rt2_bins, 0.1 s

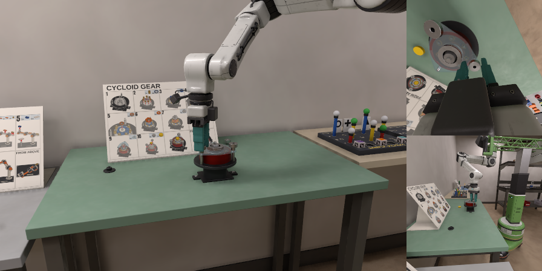R 561 364 118, 0 0 -100, -84 54 0, 33. Base. Camera -262 557 389, 93 -22 -28, -24 -97 -1

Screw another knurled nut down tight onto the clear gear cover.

0 128 128 128 128 128 151 255 128 128 128
